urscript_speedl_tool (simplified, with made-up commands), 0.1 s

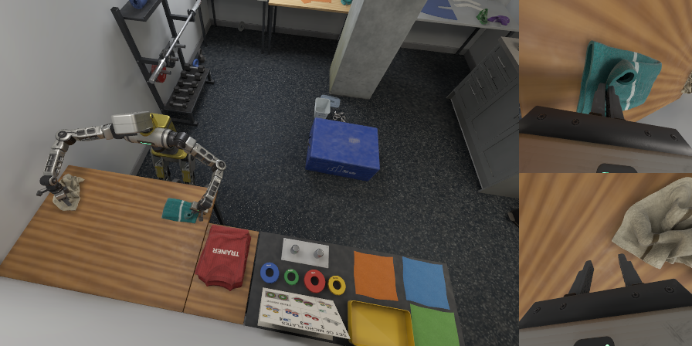R -1237 1421 555, -4 97 -26, -68 16 72, 46. L -422 1500 517, -58 82 0, -81 -57 14, 4. Base. Camera 2361, 2 87 49, 100 -2 0

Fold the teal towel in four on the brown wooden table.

right: speedl(in_tool([0.000, 0.000, 0.000, 0.00, 0.00, 0.00]), a=5)
right: rq_move(149)
left: speedl(in_tool([0.004, -0.011, -0.001, 0.05, 0.00, -0.32]), a=5)
left: rq_move(251)
set_base([0.000, 0.000, 0.00])
